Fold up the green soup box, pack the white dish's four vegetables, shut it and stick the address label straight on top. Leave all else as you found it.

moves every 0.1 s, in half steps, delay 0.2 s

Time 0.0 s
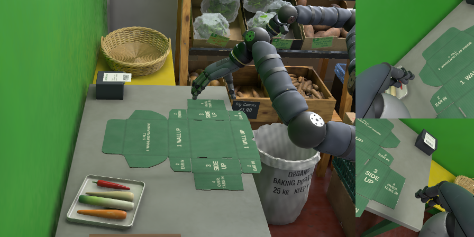C532 R590691673500600500400500510096t515488623i521606624m504606625r487607622l472604602e691653696 L542674569500600500600500490096t515512623i521394624m504394625r487393622l472396602e594658498

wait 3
Re500496503 Le499496496
R500502500e500492506 L500502500e497492494
Re500488506 Le496490493
Re500488506 Le497490491
Re500486506 Le496486490
Re500484506 Le496484490
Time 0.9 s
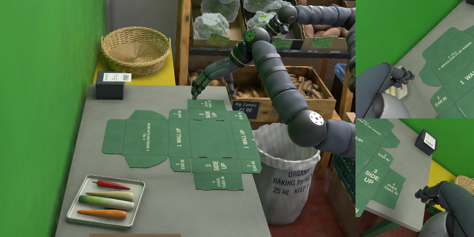C532 R590691673500600500400500510096t515488623i521606624m504606625r487607622l472604602e691651697 L542674569500600500600500490096t515512623i521394624m504394625r487393622l472396602e593656497

Re500482506 Le496484490
Re500482506 Le496484490
Re500480506 Le496482490
Re500478506 Le497482491
Re498478504 Le496482493
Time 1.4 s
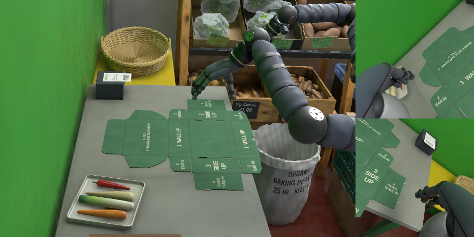C532 R590691673500600500400500510096t515488623i521606624m504606625r487607622l472604602e691646698 L542674569500600500600500490096t515512623i521394624m504394625r487393622l472396602e592651494

Re498474504 Le496484493
Re498470504 Le497480491
Re497468503 Le497478491
Re497466503 Le499478493
Re497470503 Le499482493
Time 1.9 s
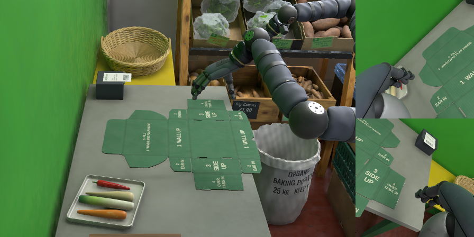C532 R590691673500600500400500510096t515488623i521606624m504606625r487607622l472604602e690639699 L542674569500600500600500490096t515512623i521394624m504394625r487393622l472396602e591646492

Re499476501 L500498500e499484496
R500498500e499482501 Le500488497
Re499486501 Le500490497
hold
Re499494501 Le499496499
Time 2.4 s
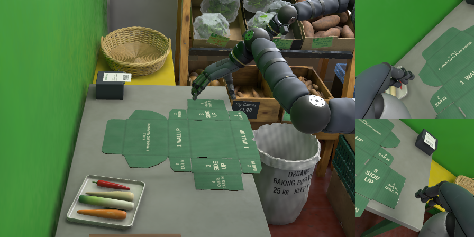C532 R590691673500600500400500509096t515488623i521606624m504606625r487607622l472604602e689633700 L542674569500600500600500490096t515512623i521394624m504394625r487393622l472396602e591642491

hold
hold
R501500499
hold
hold
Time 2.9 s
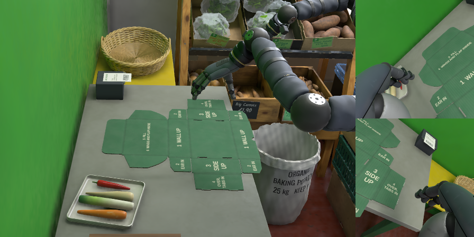C532 R590691673500600500400500510096t515488623i521606624m504606625r487607622l472604602e689632700 L542674569500600500600500490096t515512623i521394624m504394625r487393622l472396602e591642491

B501500501
R500498500 B506500508
B516500523
L494502497 B527501539
R487502495 L489506494 B536502553
L489506491 B543502562
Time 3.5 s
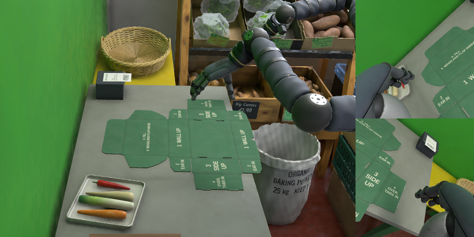C532 R582690669499600500400499505096t515488623i521606624m504606625r487607622l472604602e674632700 L539673564500600500600500495096t515512623i521394624m504394625r487393622l472396602e589641485

B547503567
B548503569
R503498497 B546503567
B542502559
B535502549
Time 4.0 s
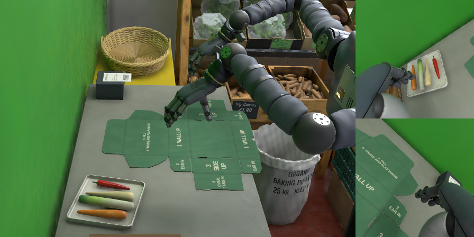C532 R529691634500600500402500478096t515488623i521606624m504606625r487607622l472604602e615633690 L516674520500600500598500522096t515512623i521394624m504394625r487393622l472396602e587642460

R504498502 B525501536
R507498505 L507496505 B514501520
B502500508
R510496507 L507494510 B489500513
B475500528
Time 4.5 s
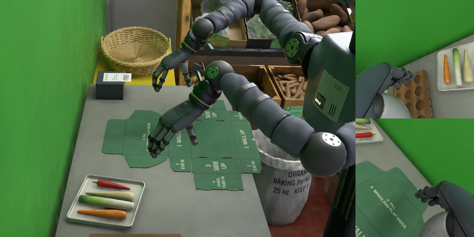C532 R510691614500600500406500467096t515488623i521606624m504606625r487607622l472604602e590633681 L510675499501600500594499533096t515512623i521394624m504394625r487393622l472396602e588642449

R504496499 L507496499 B463499546
R506494495 L510496493 B453498559
R506494495 L510496493 B445497568
B441496571
B441496571
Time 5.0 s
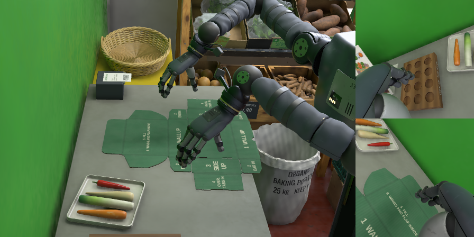C532 R522691598500600500412500452096t515488623i521606624m504606625r487607622l472604602e589633677 L541674485500600500588499548096t515512623i521394624m504394625r487393622l472396602e626642448

L498498504 B445497566
B451497558
B460498549
B471499534
R497502500 L494502500 B484499517
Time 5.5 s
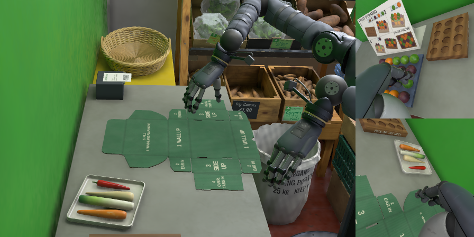C532 R541691580500600500425500434096t515488623i521606624m504606625r487607622l472604602e588633670 L585674474500600500575500566096t515512623i521394624m504394625r487393622l472396602e678642457

R494504503 B495500502
L492504500 B500500488
B499500475
R500500503 L497500503 B497500463
B496500453
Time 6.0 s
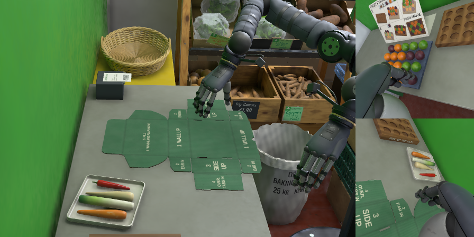C532 R544691582500600500426500433096t515488623i521606624m504606625r487607622l472604602e591632674 L589675476500600500574499567096t515512623i521394624m504394625r487393622l472396602e681642460

R504496507 B496500444
R500500503 B495500436
L497502500 B495500429
L499500501 B495500425
R503500503 B494500423
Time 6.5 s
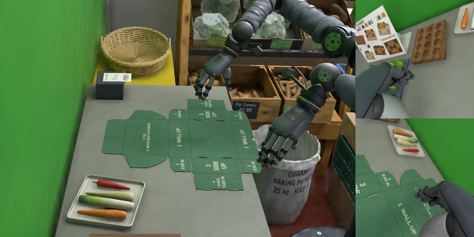C532 R550691617500600500413500450096t515488623i521606624m504606625r487607622l472604602e616631696 L570674504500600500587500550096t515512623i521394624m504394625r487393622l472396602e656642469

B494500423
B494500425
B495500429
B495500434
B496500442
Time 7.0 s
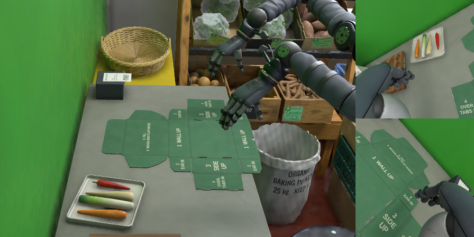C532 R568691660500600500403500477096t515488623i521606624m504606625r487607622l472604602e653631716 L556674546500600500597500523096t515512623i521394624m504394625r487393622l472396602e627642487

B496500452
R500498497 B497500463
R499498496 L500500494 B498500474
B499500486
R497500497
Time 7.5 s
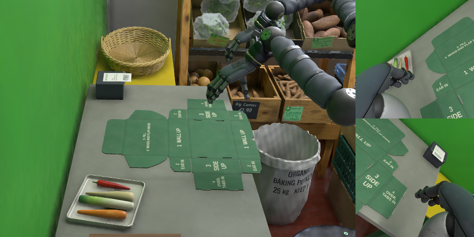C532 R584691681500600500400500493096t515488623i521606624m504606625r487607622l472604602e677631723 L553674571500600500600500507096t515512623i521394624m504394625r487393622l472396602e613642501

R497500497 L500500497
L500500497
hold
hold
R481506491498494504500t500504501i500496501m500496500r500496500l500497502 L490512495501506504500t500496501i500504501m500504500r500504500l500503502
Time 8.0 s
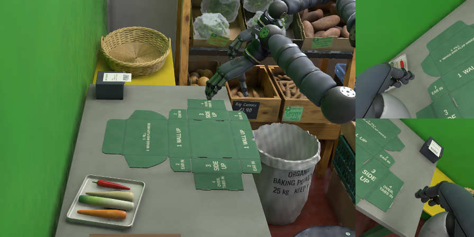C532 R584691682500600500400500494096t515488623i521606624m504606625r487607622l472604602e678632723 L552674572500600500600500506096t515512623i521394624m504394625r487393622l472396602e613642502

R460514483498488507500t500512501i500488501m500488500r500488500l500491505 L482524489501514507500t500489501i500512501m500512500r500512500l500509505
R444522481497484508500t500511501i500487501m500488500r500488500e453678497 L471536483503520509500i500513501m500512500r500512500
R427528475494480511500t500513500i500488500m500488500r500488500l501491504 L461548482505526512500t500487500i500512500m500512500r500512500l501509504
R414528463494474514500t500512500i500489500m500488500r500488500l501490503 L456556476506530516500t500488500i500511500m500512500r500512500l501510503
R408532457494472514500t500512500i500489500m500488500r500488500l501490502 L452564471506534519500t500487500i500511500m500512500r500512500l500510502
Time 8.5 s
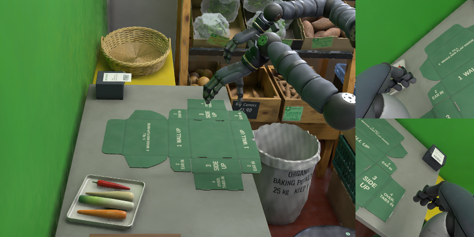C532 R572695678493600496402493483077t515501624i521591626m504593625r488593622l472595607e668664722 L546681569494600502599507491077t515500624i521409626m504407625r488406622l472405607e615648496

R404534455494470517500t500504500i500499500m500499500r500494500l500494501 L449568468506536519500t500496500i500501500m500501500r500506500l500506501
R401536458494470517500t500509500i500497500m500499500r500496500l500496500 L447570470506538519500t500491500i500503500m500501500r500505500l500504500
R401536461494470517500t500501500i500499500m500499500r500498500 L446568471506538519500t500499500i500501500m500501500l500503500e516538482
R401536461492470518500t500507500i500494500m500495500l500498500 L447568473508538517500t500493500i500506500m500505500r500502500
R401536461492470518500t500499500i500498500 L449568471508536517500t500501500i500502500
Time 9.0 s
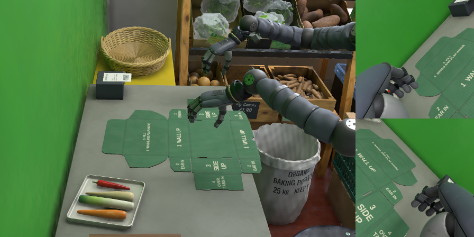C532 R548703667484598488411480459057t515513624i521583626m504586625r488582622l473584609e647685707 L533698562481598511590522463057t515487624i521417626m504414625r488418622l473416609e620661489

R404538464494472517500t500505500i500498500m500499500 L454570474508532517500t500495500i500502500m500501500
R409544467494476517500t500498500i500501500m500499500 L461568479505524514500t500502500i500499500m500501500
R430556475495480513500m500499500 L474568486502516511500m500501500
R454566486497486508500 L488566492501510507500
R477568496 L497556497
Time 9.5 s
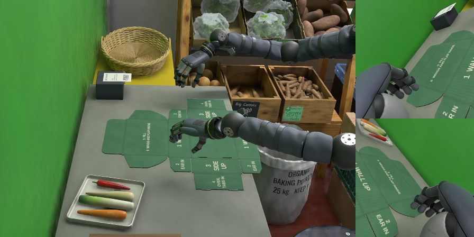C532 R521716656474594476430465438051t515515625i521580626m504581625r488581622l473583609e627689686 L520718556472593524572537441051t515485624i521420626m504419625r488419622l472417609e620674494

R494556500498500504500 L501542501
R503532503 L501522501
R503510503
hold
hold
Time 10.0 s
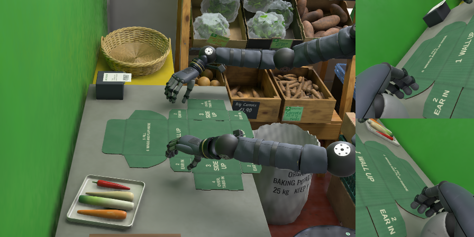C532 R518727655472593474432462437052t515514624i521581626m504581625r488581622l473583609e624691680 L520727556472593525570538439052t515487624i521419626m504419625r488419622l472417609e621680498

hold
hold
hold
R500500503
hold
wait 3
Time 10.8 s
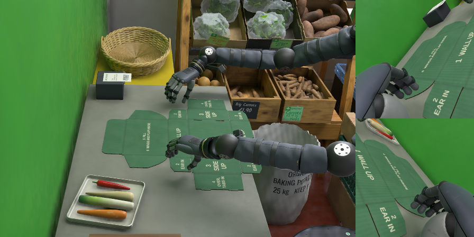C532 R518727655472593474432462437052t515514624i521581626m504581625r488581622l473583609e624691680 L520727556472593525570538439052t515487624i521419626m504419625r488419622l472417609e621680498

Le504516507
Le508530514
Le511534517
Le509532519
Le509532522
Le509530524
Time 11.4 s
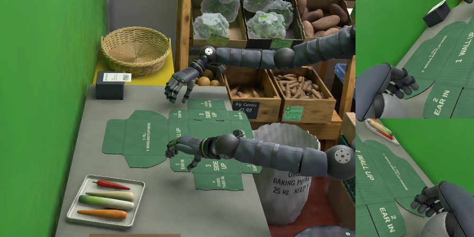C532 R518727655472593474432462437052t515514624i521581626m504581625r488581622l473583609e624691680 L520727556472593525570538439052t515487624i521419626m504419625r488419622l472417609e623687501

Le507528529
Le506528530
L500500500e507526531
Le505518523
hold
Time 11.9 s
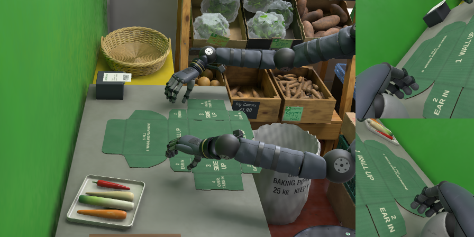C532 R518727655472593474432462437052t515514624i521581626m504581625r488581622l473583609e624691680 L520727556472593525570538439052t515487624i521419626m504419625r488419622l472417609e625694509

hold
hold
R501520499 L500520497
R503538497 L501538499
R510532490 L510532507
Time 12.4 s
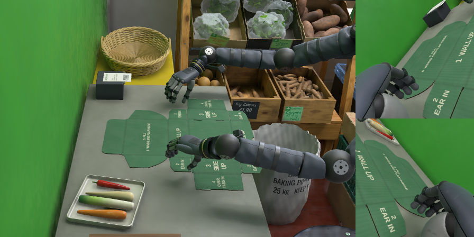C532 R518730655472593474432462437052t515514624i521581626m504581625r488581622l473583609e624691680 L520730556472593525570538439052t515487624i521419626m504419625r488419622l472417609e626695510

R520512484 L519512515
R535506482 L537502501
R545504478501498499500 L550502486500498500500
R550504475t502497500 L557502477
R552504471500498500500 L558502474500498500500
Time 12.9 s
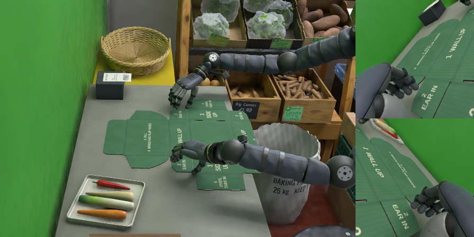C532 R526733651473593475433463436050t514515624i521581626m504581625r488581622l473583609e631697683 L529733555471593524570538440051t515485624i521419626m504419625r488419622l472417609e632701506

R548504466t502496500 L554502467t500502500
R541504459499496499500t503496501 L545502458500498500500t500503500
R529504449 L530502450
R519504441 L518502445
R515506440t503497500 L511502444t500503500
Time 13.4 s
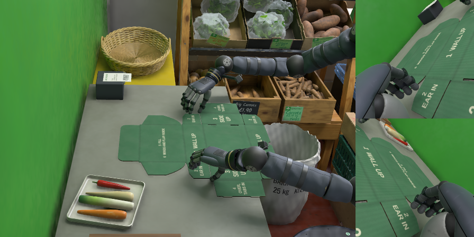C532 R536732642473593474434463435052t514513625i521581626m504581625r488581622l473583609e640702687 L540733546470593524571538441051t515485624i521419626m504419625r488419622l472417609e644707495

R512506445t504498500 L510502449
R507506466t504499500 L505502470t500503500
R503506486 L502502490t499503500
Rt503500500
Rt503501500
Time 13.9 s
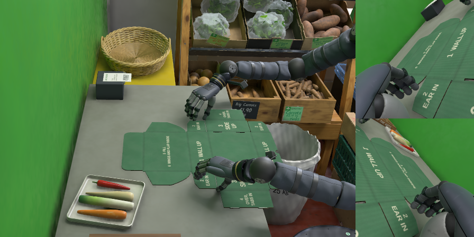C532 R538732632473593474434463435054t515511624i521581626m504581625r488581622l473583609e640704685 L542733536470593524571538441052t516486624i521419626m504419625r488419622l472417609e648706489

R500506497500498500500 L497502500499502499500t499504501
R497506497501482499500 L494502500499518499500
R493506498503464497500t502501500 L490502501497536497500
R487504501503454497500 L486504502496546496500t499503500
R484502501503450497500t499500500 L483504505497550497500
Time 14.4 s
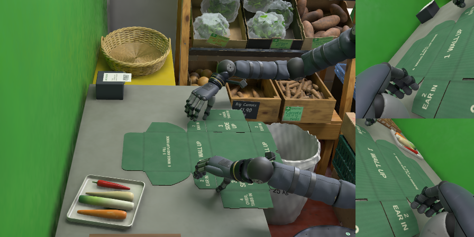C532 R537733632479594472446465424052t519513624i521581626m504581625r488581622l473583609e636702683 L541733536477594527560535429054t516488625i521419626m504419625r488419622l472417609e643703490

R484502501503452497500t498499500 L484502504497550497500t498501499
R489500500504458499500t497499500 L487500507496544498500t497501499
R495502491503474500500t497499500 L491502514497526500500
R499504482t497499500 L498502521t499499500
R504504477 L502504523t500498500
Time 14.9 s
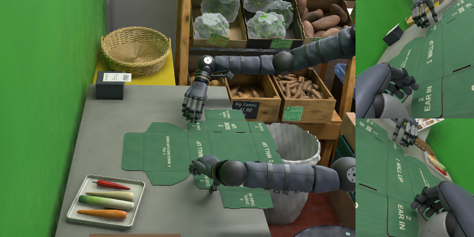C532 R535733630491595469475467409053t516513624i521581626m504581625r488581622l473583609e620691673 L538733539489595530533532411055t514489624i521419626m504419625r488419622l472417609e627691500

R502504479 L501502521
R501498486 L498498513t501498500
R500494492 L498494507
R499488496t501503501 L498486504t502495501
R500482497t502505501 L500480506t503494501
